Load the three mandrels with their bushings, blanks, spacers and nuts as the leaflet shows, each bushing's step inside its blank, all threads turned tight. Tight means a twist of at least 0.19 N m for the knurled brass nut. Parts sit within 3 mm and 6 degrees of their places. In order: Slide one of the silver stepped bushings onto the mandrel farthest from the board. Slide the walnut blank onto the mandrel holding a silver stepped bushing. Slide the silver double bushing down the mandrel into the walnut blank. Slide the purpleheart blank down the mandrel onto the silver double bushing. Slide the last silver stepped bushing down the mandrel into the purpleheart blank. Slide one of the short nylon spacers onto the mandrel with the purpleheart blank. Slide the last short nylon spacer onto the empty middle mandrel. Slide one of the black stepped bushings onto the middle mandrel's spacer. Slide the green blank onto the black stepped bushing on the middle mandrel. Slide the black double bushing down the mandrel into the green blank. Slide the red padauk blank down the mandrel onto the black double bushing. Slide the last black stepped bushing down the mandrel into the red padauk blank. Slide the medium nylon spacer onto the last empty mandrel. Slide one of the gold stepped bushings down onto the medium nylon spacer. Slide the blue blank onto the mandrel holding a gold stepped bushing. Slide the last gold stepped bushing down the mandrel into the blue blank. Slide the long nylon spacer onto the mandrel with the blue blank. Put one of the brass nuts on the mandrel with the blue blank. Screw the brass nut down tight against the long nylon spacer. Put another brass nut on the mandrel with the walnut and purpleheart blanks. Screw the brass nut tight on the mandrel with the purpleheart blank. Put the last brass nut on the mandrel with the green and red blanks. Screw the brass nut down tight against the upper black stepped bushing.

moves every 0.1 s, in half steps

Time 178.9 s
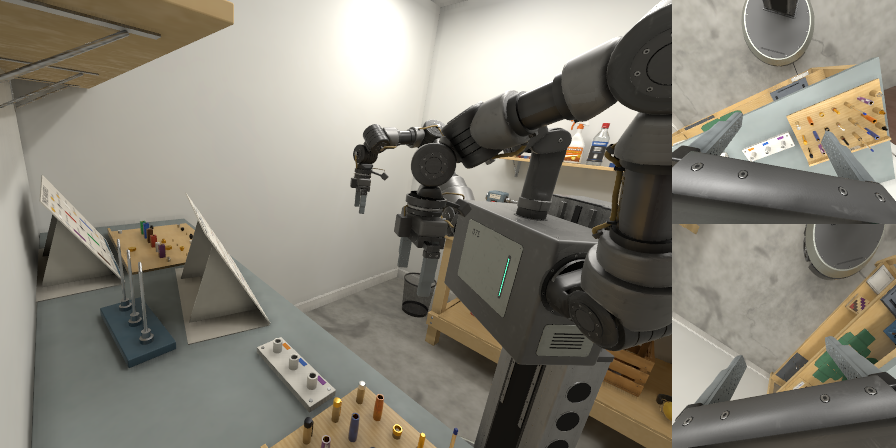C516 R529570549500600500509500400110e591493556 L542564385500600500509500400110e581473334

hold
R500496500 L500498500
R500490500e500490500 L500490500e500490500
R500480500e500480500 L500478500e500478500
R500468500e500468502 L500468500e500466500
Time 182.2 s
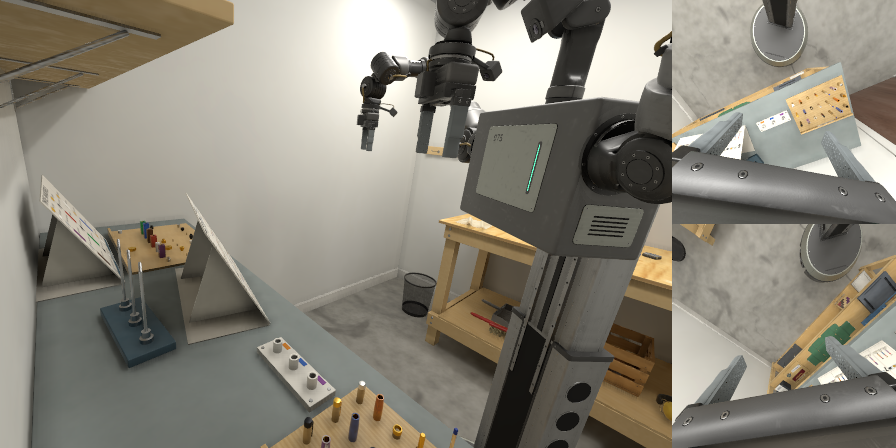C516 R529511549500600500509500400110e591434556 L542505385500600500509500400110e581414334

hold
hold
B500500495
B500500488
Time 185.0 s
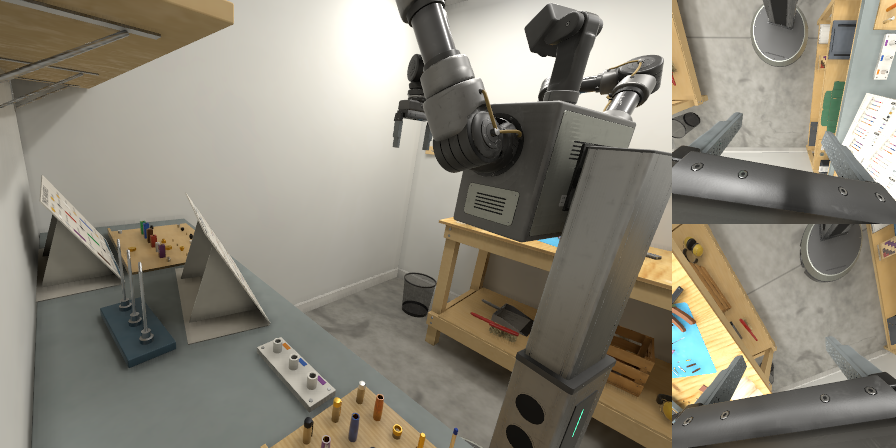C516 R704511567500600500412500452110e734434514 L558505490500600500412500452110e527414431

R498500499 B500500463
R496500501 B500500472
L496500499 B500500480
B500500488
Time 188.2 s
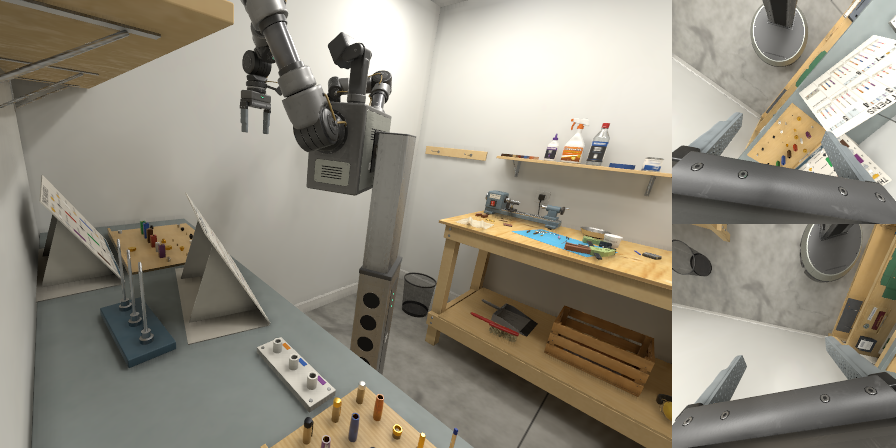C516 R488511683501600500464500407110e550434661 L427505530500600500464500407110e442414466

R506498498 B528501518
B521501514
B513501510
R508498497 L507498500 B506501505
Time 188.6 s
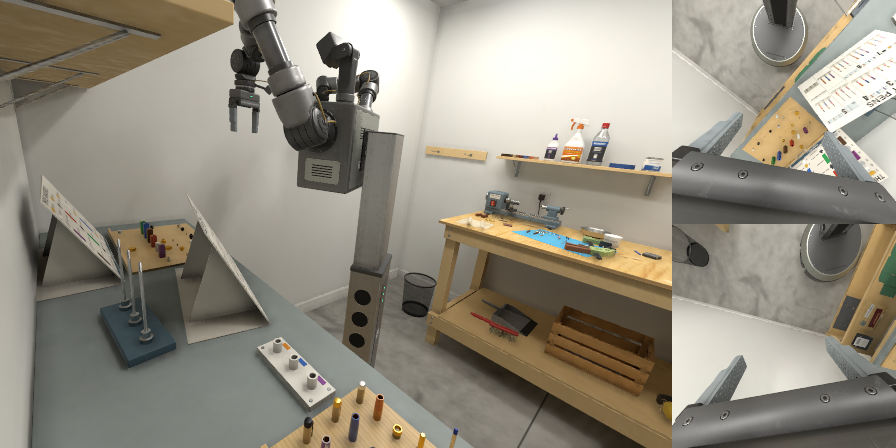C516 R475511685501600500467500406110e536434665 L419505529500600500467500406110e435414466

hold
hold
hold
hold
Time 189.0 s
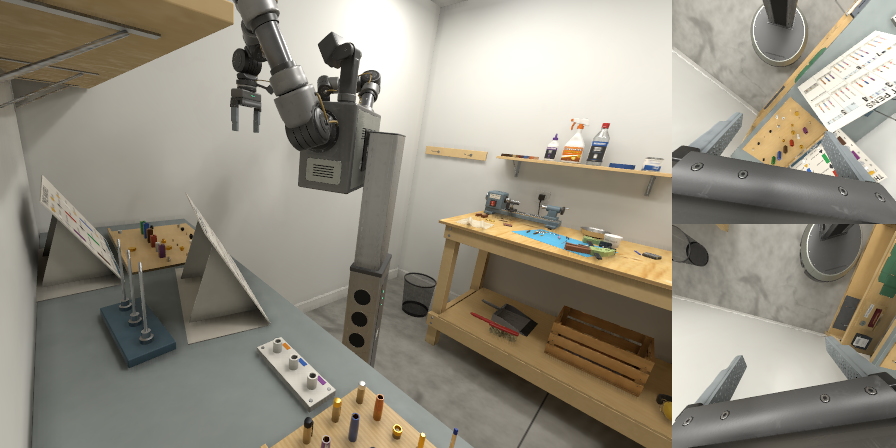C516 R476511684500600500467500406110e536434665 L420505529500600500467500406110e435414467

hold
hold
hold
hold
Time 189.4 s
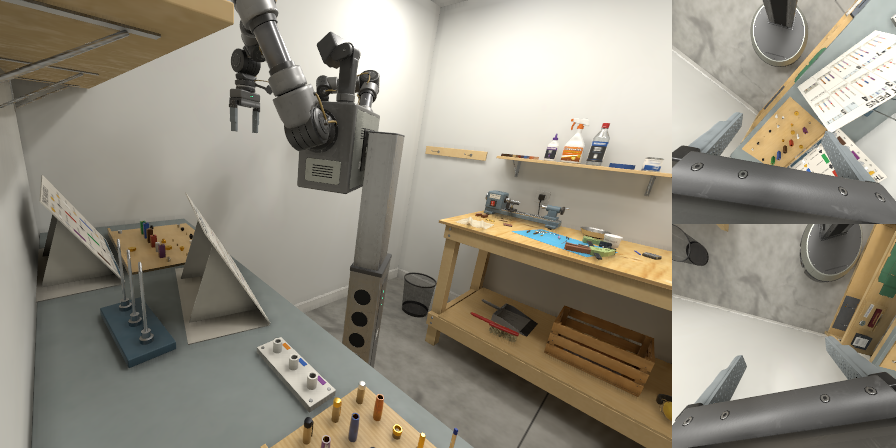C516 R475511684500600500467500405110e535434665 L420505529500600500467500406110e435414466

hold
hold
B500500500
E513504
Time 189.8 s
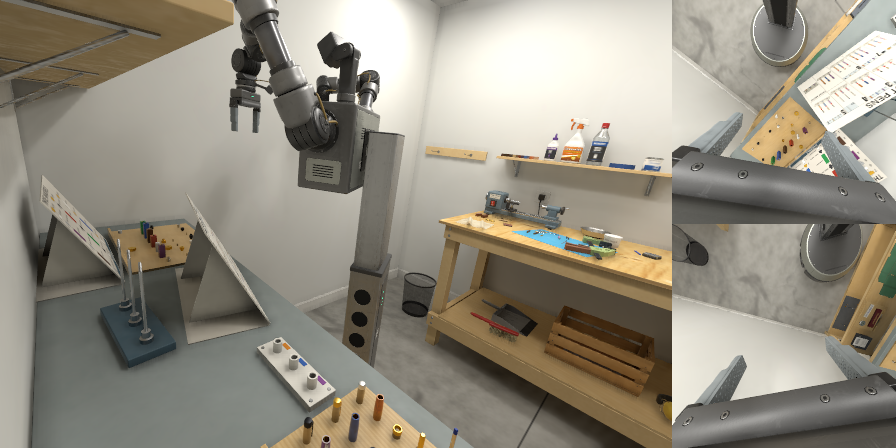C516 R475511684500600500467500405110e535434665 L420505529500600500467500406110e435414466

E539511
E573521
E605530
E629537
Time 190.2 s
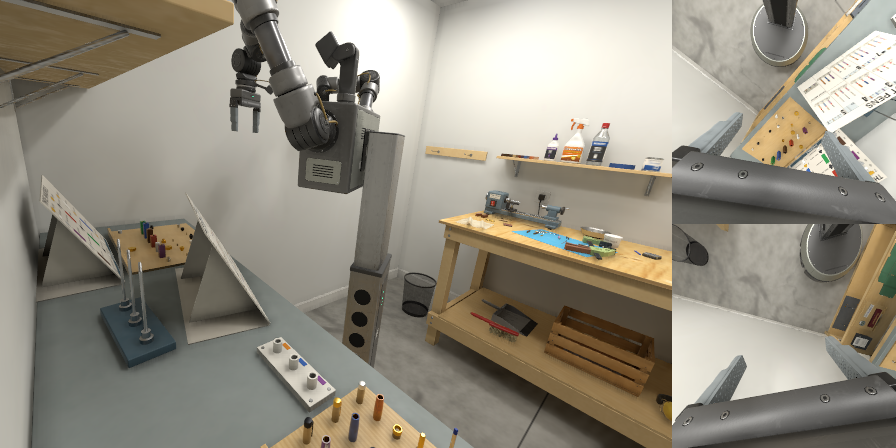C516 R476511684500600500467500405110e535434665 L420505529500600500467500406110e435414466

E640540
E636539
E618534
E587525
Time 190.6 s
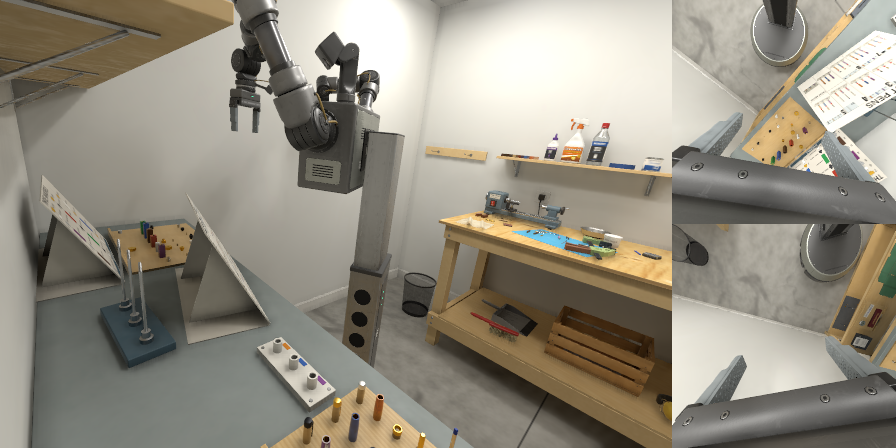C516 R475511684500600500467500405110e535434665 L420505529500600500467500406110e435414466

E551514
hold
hold
hold
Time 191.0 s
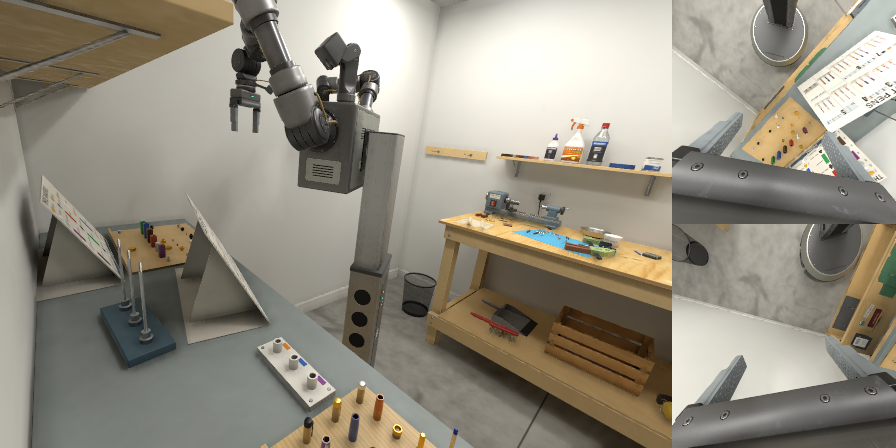C516 R475511684500600500467500405110e535434665 L420505529500600500467500406110e435414466

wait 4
L499500502500498500500
L496500505502492501500
L491500511503486499500
L485500515505478498500
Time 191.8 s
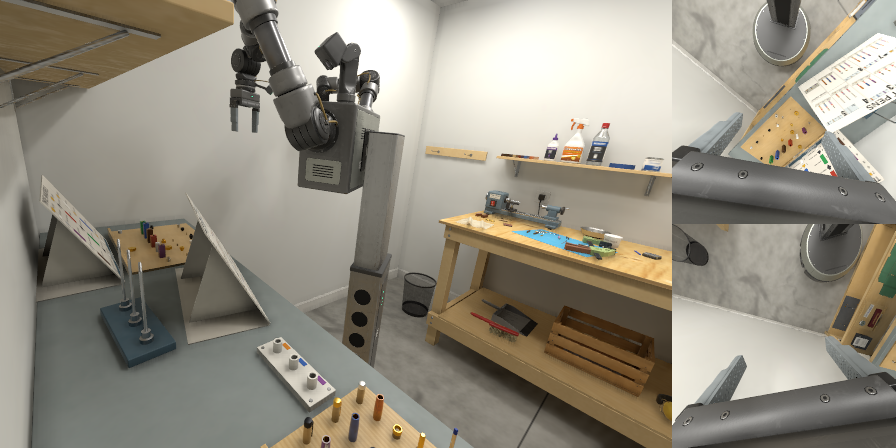C516 R475511684500600500467500405110e535434665 L419505530500600501472501404110e435414467

L480502522505470498500
L475502526508462497500
L471502531508456497500
L465502535509450495500
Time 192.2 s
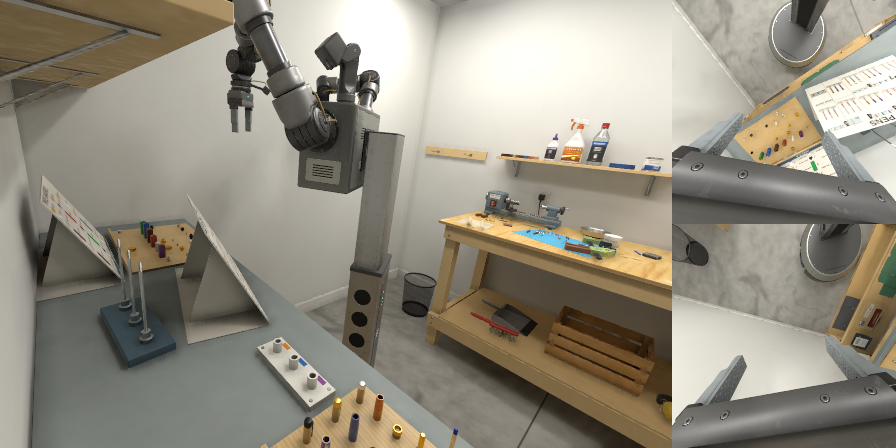C516 R475511684500600500467500405110e535434665 L415505535501600506495506400110e430417468

L462504538510442493500
L456506540510436491500
L451508542511428490500
L445510541512422488500
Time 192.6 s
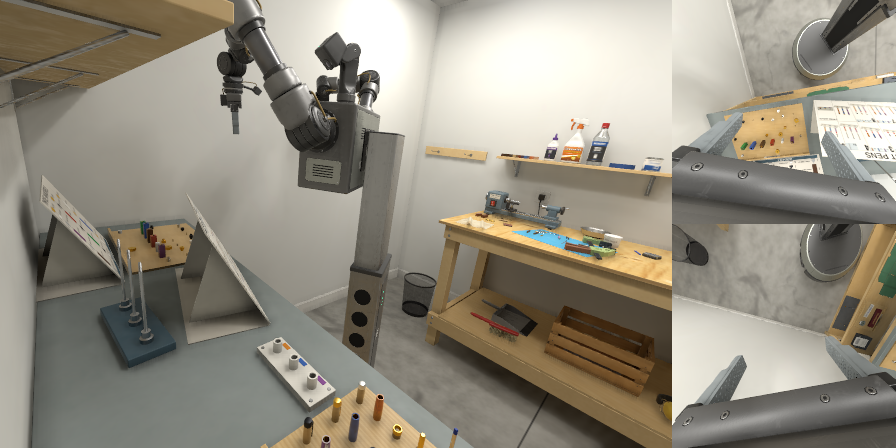C516 R475511684500600500467500405110e535434665 L407506542503599512531510406110e423422471

L440514542511416485500
L436518542510412482500
L432522540509408480500
L429526539510404478500
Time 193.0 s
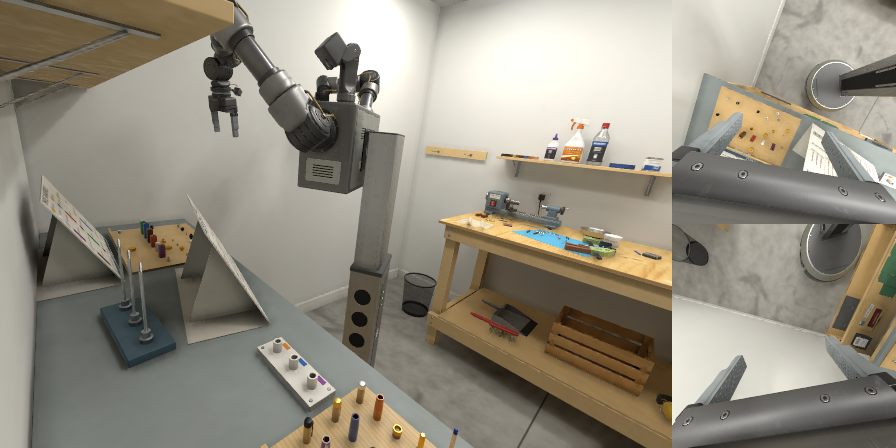C516 R475511684500600500467500405110e535434665 L394509551505598521583508445110e413430475

L425530533509398475500
L423534527508396473500
L421540522507394470500
L420548518505390467500
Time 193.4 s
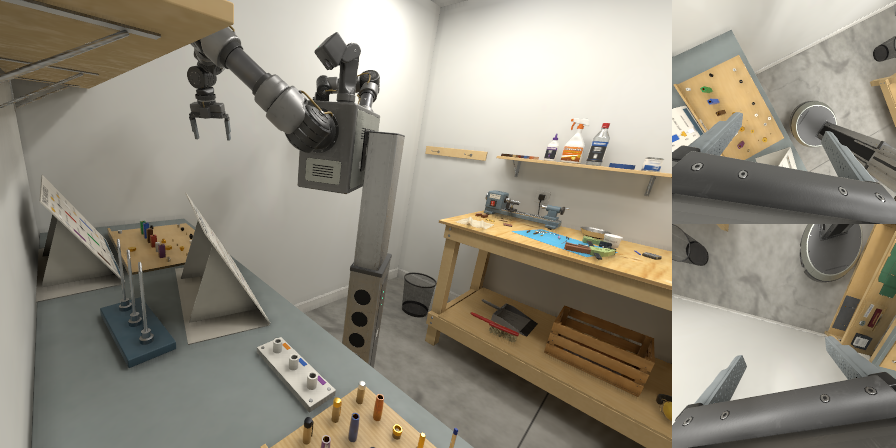C516 R475511684500600500467500405110e535434665 L379516557505595529599491512110e403442477

L420554513504390467500
L421560507502390466500e460566511
L424564499502392466500e465564511
L427568492500392465500e468566508
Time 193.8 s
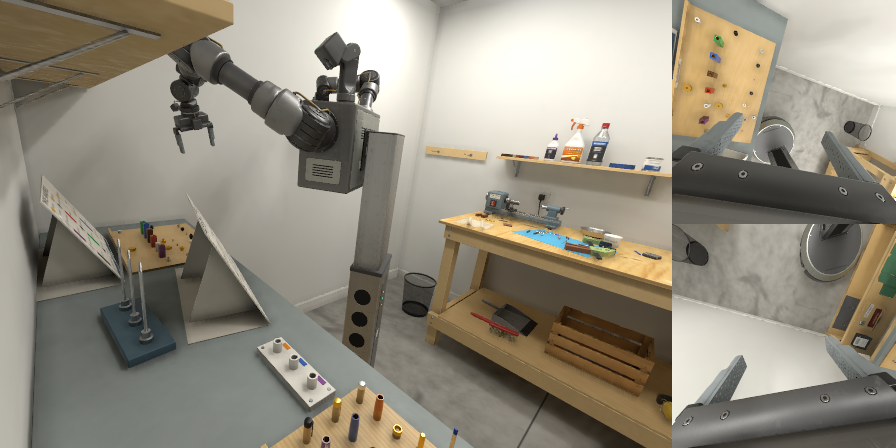C516 R475511684500600500467500405110e535434665 L363527558503594534560471574110e394455480

L430574485500392465500e469570506
L434576480498394464500
L441578476497400466500
L447580472497402468500
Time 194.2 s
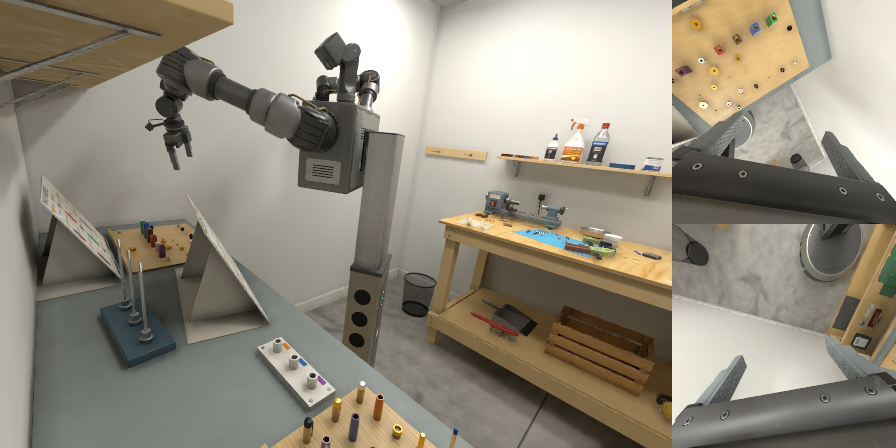C516 R475511684500600500467500405110e535434665 L352540556502594535498465594110e389469481

L453580468496406470500e482562505
L459576465496412470500e487556501
L464574462495416472500e488556501
L471572461493422475500e490554502
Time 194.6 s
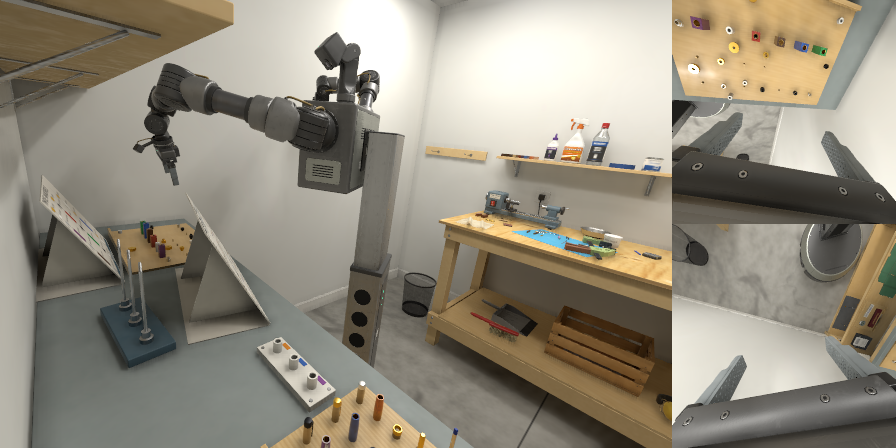C516 R475511684500600500467500405110e535434665 L342557548501595532431477569110e386481482

L475568463493428477500e492552503
L481562463494436480500e495546502
L484554467495444482500e495538498
L489548471496450485500
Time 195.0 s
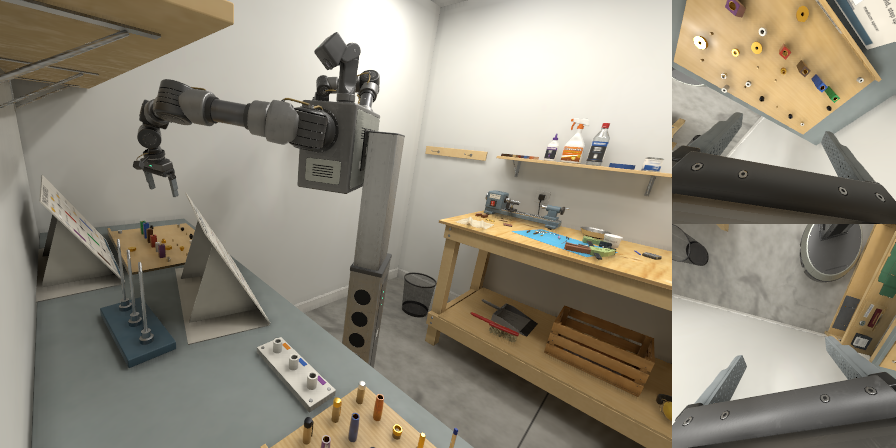C516 R475511684500600500467500405110e535434665 L338570541501596529406491532110e384490482

L492542474495458487500
L494532478495466491500
L495524482496476494500
L499516488497484497500
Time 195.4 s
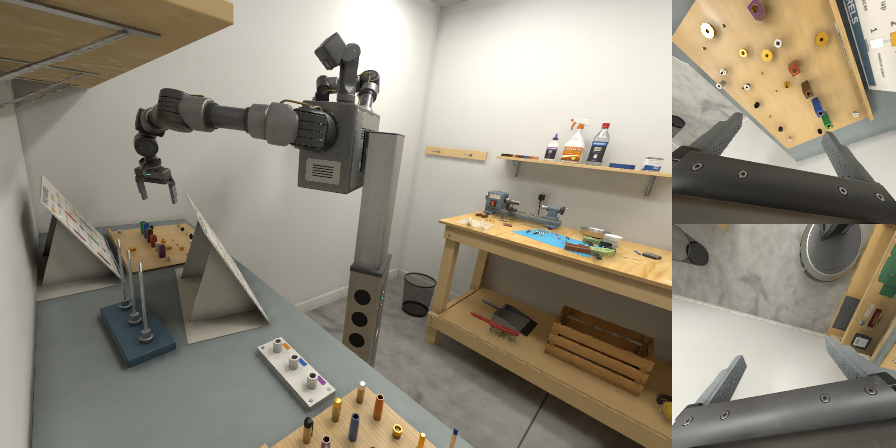C516 R475511684500600500467500405110e535434665 L336576537501596526401498510110e384495482

L500508496
L501502498500498500500
hold
hold
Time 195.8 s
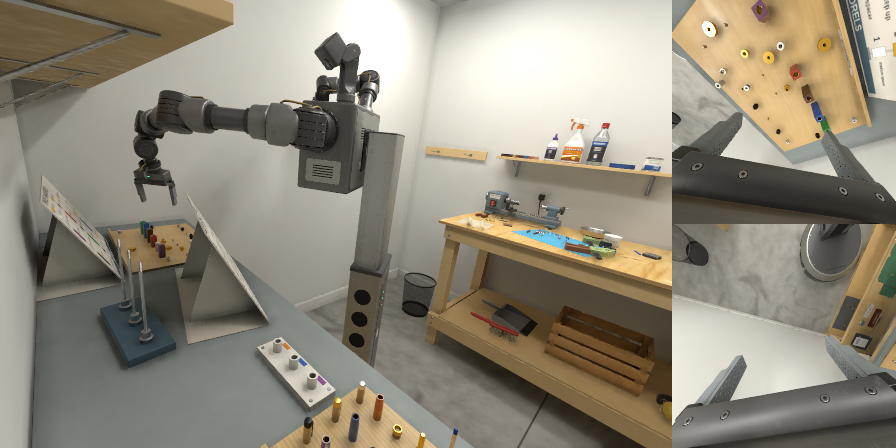C516 R475511684500600500467500405110e535434665 L336578536501597526400500505110e384496482

hold
L510510482505504498460
L523522462511508496460
L543536436518516493460
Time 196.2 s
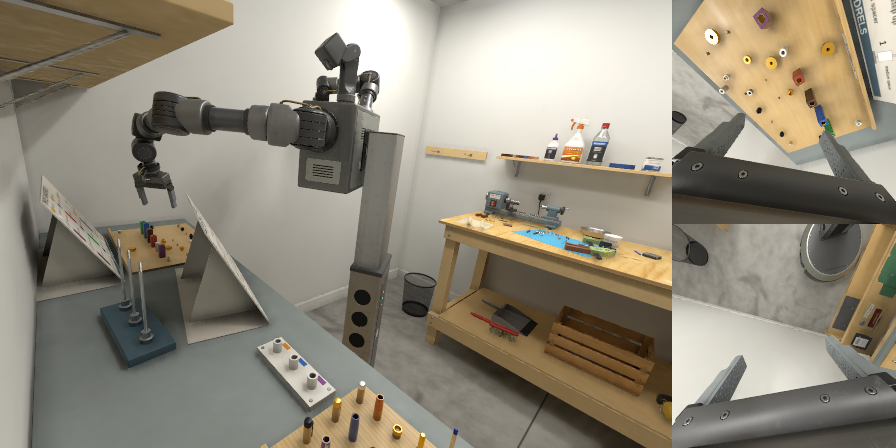C516 R475511685500600500467500405110e535434665 L339581532504595530400501509096e384497476

L556542422526520492460
L564544414531524489460e516536363
L564544419531528489460
L564546423527534492466
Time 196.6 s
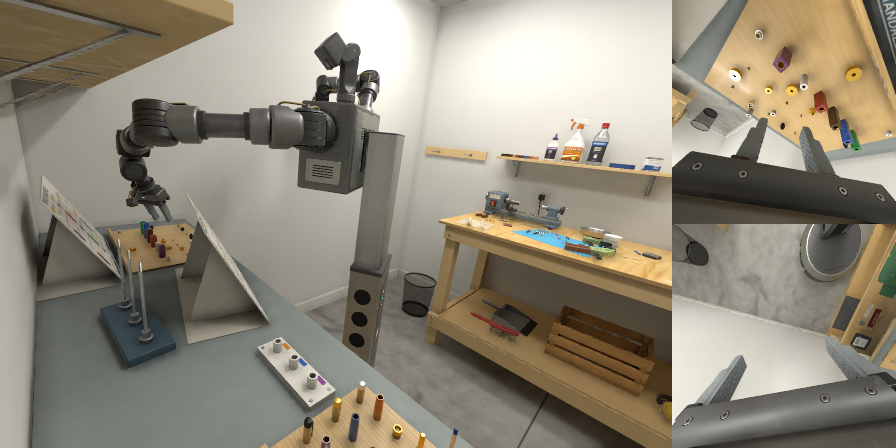C516 R475511684500600500467500405110e535434665 L351589516516588545404504526038e387504451

L560548428524536495500
L557560429521536496500
L552568431519536497500
L537570444514528497500
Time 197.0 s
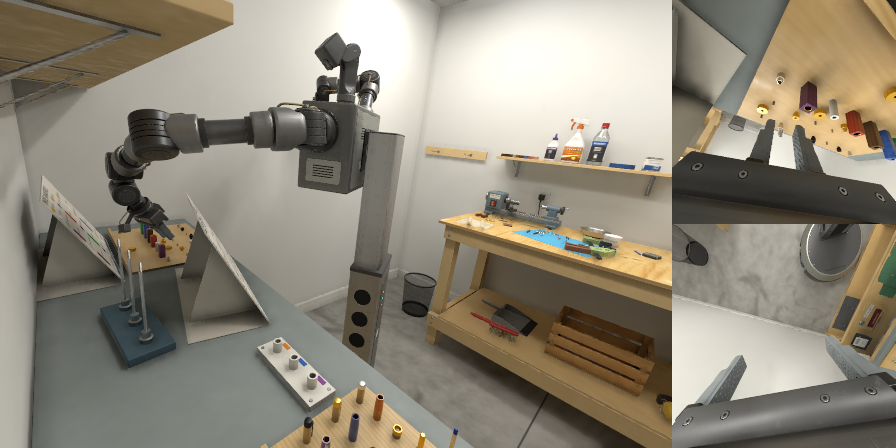C516 R476511684500600500467500405110e535434665 L361600504528581551411501547026e391511440

L520560463508516497500
L510540482503508497500
L505520493
hold
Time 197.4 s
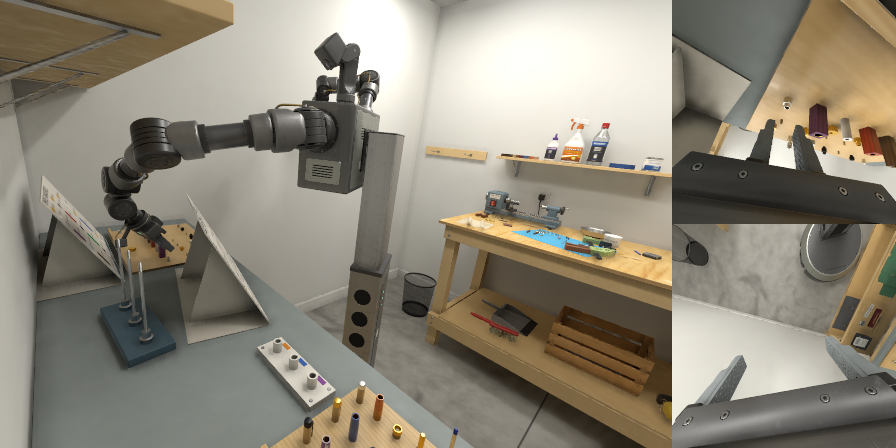C516 R475511684500600500467500405110e535434665 L364608499533579552416500554026e391516442

hold
hold
hold
hold
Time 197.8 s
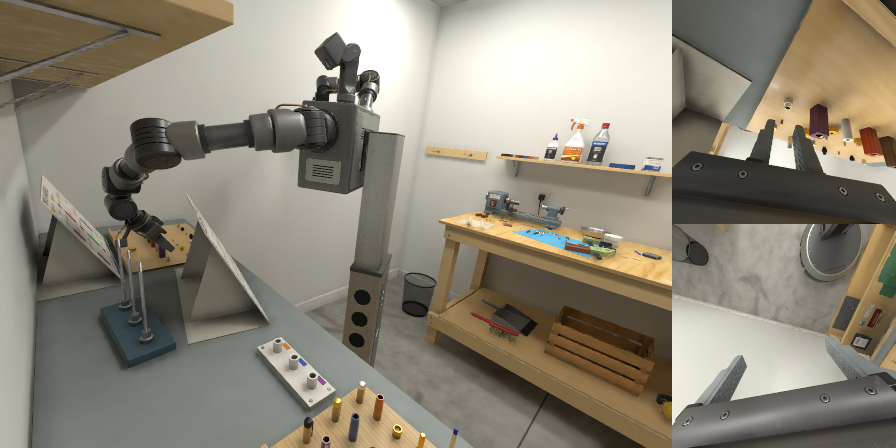C516 R475511684500600500467500405110e535434665 L364608499533579552415500553026e391516442

L502514501
L504528502
L504540500
L501538498
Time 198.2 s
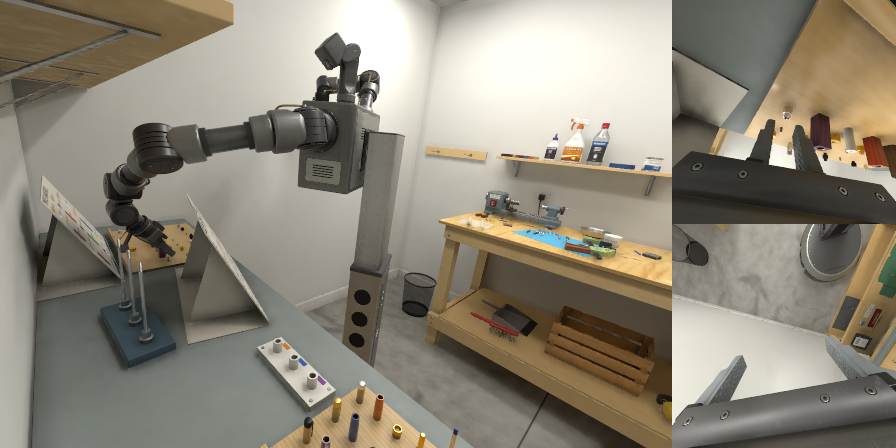C516 R475511684500600500467500405110e535434665 L364613499533579552416500553026e391519443

L500532500
L500522500
hold
L501504498
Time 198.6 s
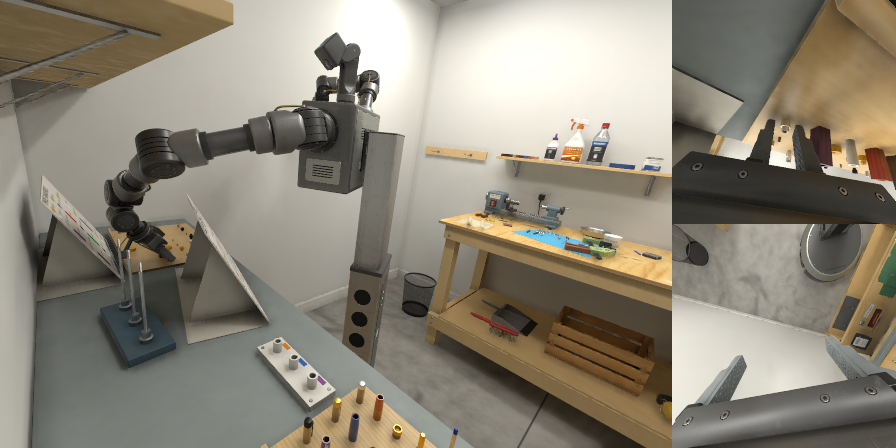C516 R475511684500600500467500405110e535434665 L364617499533579552416500553026e391522445

L500500500
L500500500500500500483
hold
hold
hold
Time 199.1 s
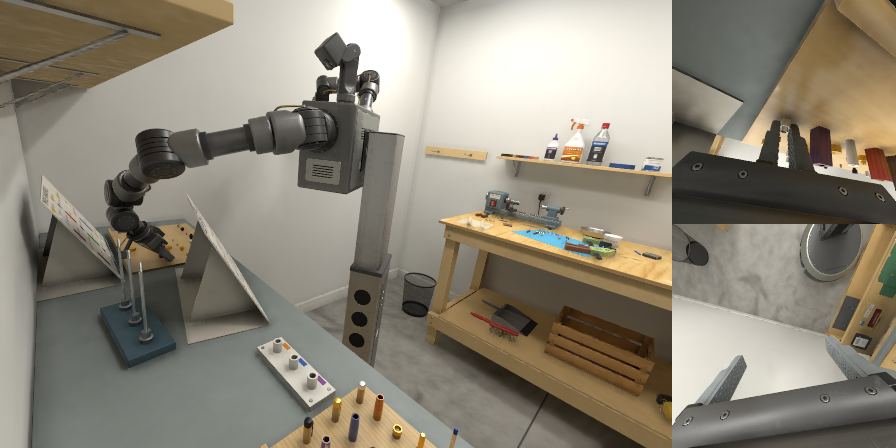C516 R475511684500600500467500405110e535434665 L364617499533579552415500553012e391522446

hold
hold
L501490498500500500497
L499472497500498500497
L495448482501496503497
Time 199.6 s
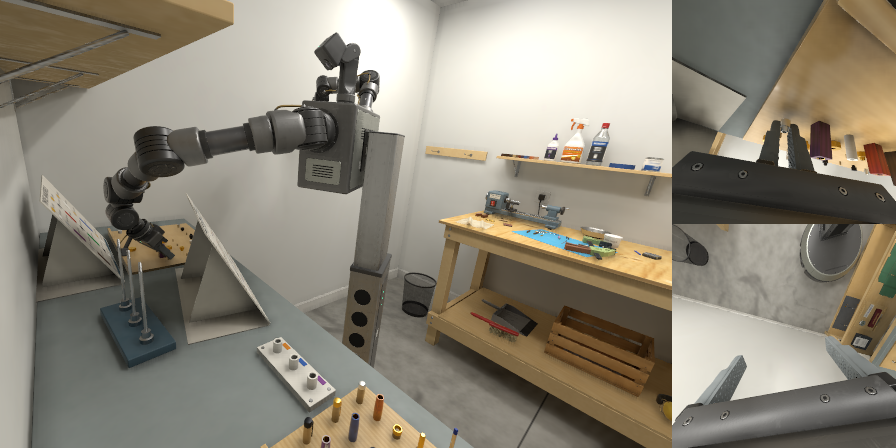C516 R475511684500600500467500405110e535434665 L364615499533579552415501553012e391521444

L490430458503490503505
L490422432506486507500
L492422414511484509500
L499424403514482513500e565458380
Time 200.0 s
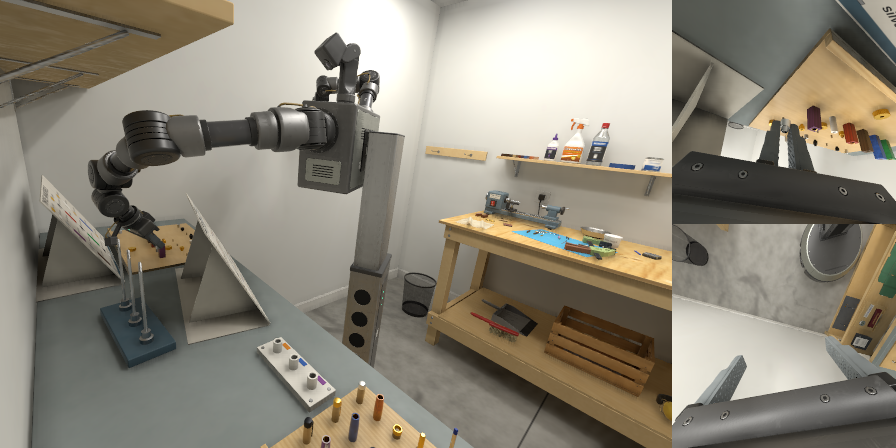C516 R475511684500600500467500405110e535434665 L362600485523578558411493544012e397513427

L504428401518480514500e581460380
L511430400519478517500
L519432401521478516500
L526434400520476513500
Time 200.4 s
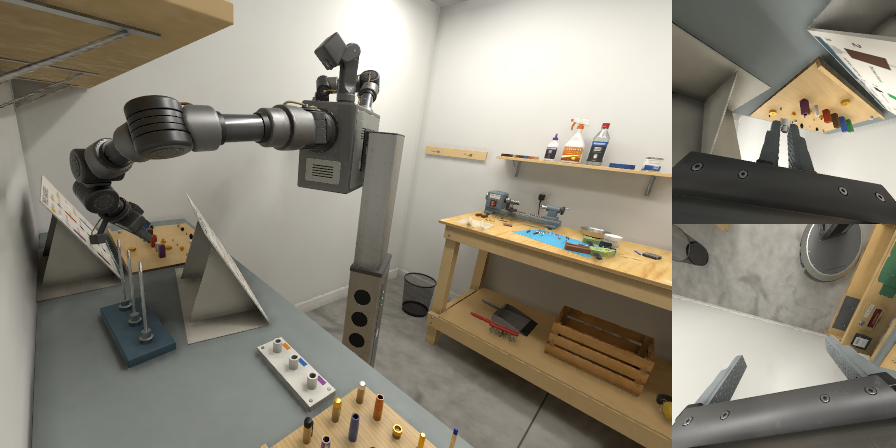C516 R475511684500600500467500405110e535434665 L364586466505571570407478529012e415506404

L533438399520474509500
L540442398518470504500
L547446398513468499500
L550450400510466493500
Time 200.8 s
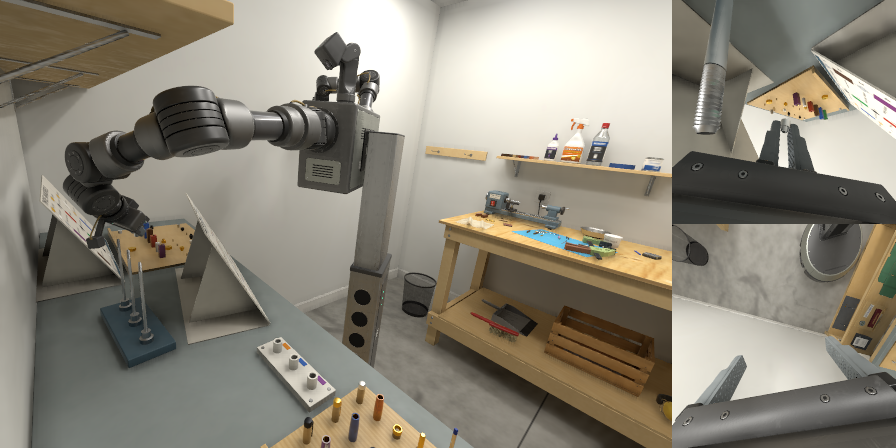C516 R475511684500600500467500405110e535434665 L373575446489564576404475507012e438502388

L556454402505464489500
L562460403501464483500
L565464406497464481500e608484473
L566470409494464480500e602488481
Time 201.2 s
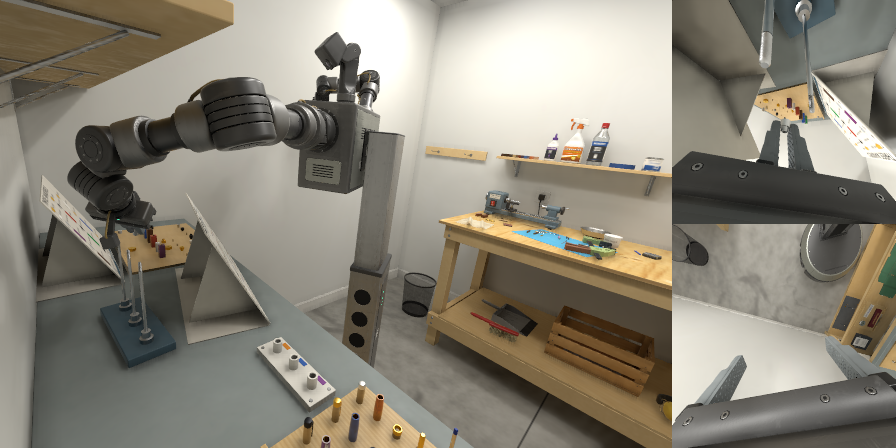C516 R475511684500600500467500405110e535434665 L384567427477566572403485482012e460497381

L568474410490464478500
L571478409488466477500
L574480406488466477500
L576484402489468480500
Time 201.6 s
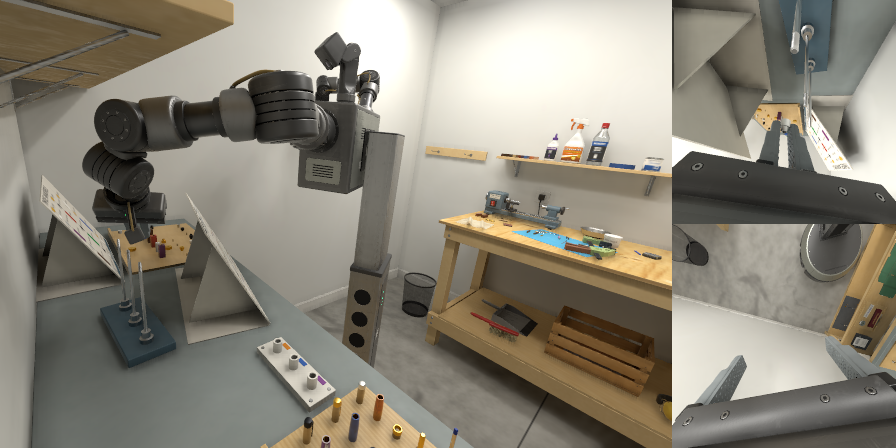C516 R475511684500600500467500405110e535434665 L399563409471574560408496460012e478493379

L575490398489472484500
L561498405493478490500
L541504417496486494500
L517508442499492497500
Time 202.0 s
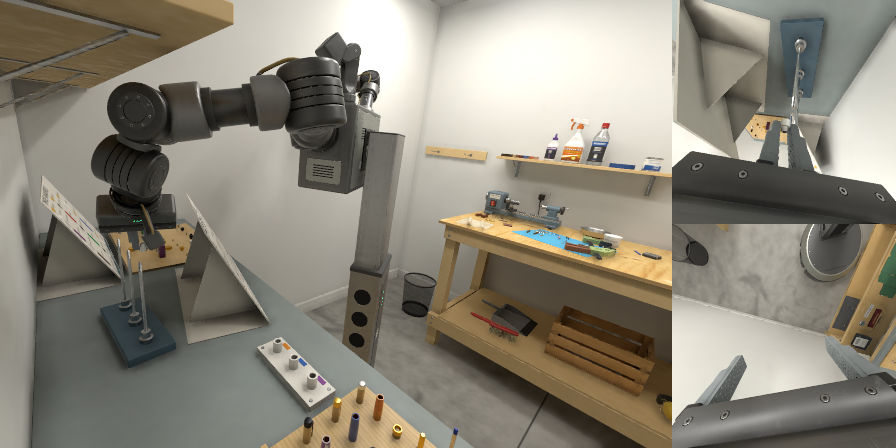C516 R476511684500600500467500405110e535434665 L409562391468578553414500448012e488488380

L503508469
hold
hold
hold
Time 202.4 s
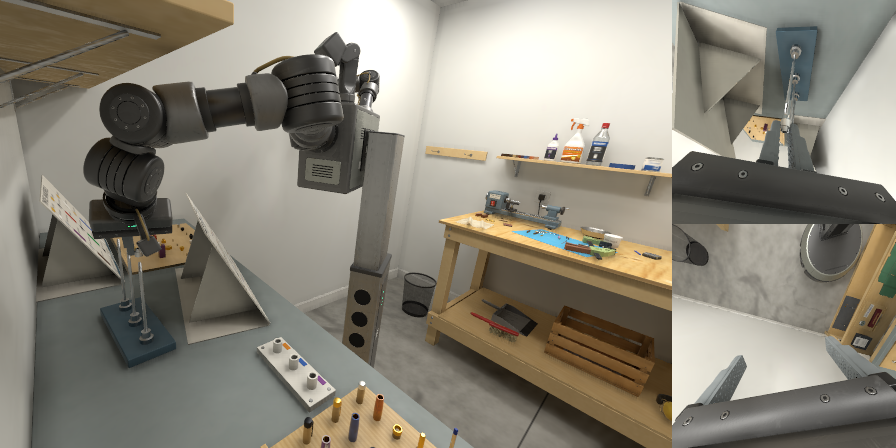C516 R475511684500600500467500405110e535434665 L409563389468579553415500448012e487487380

hold
hold
L489516515e500518496
L481528529
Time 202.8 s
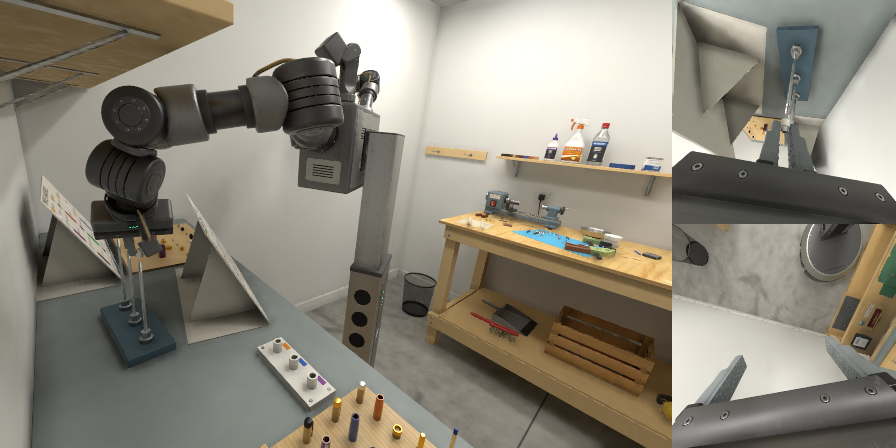C516 R475511684500600500467500405110e535434665 L408565391468578553415500448012e487488380

L482526527
L492512514
hold
hold
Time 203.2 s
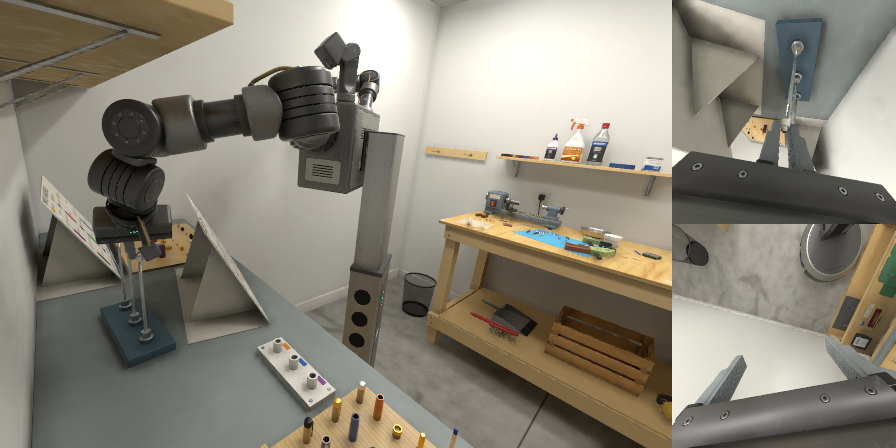C516 R475511684500600500467500405110e535434665 L407567393468579553415500448012e486491380

L500500500
hold
hold
hold
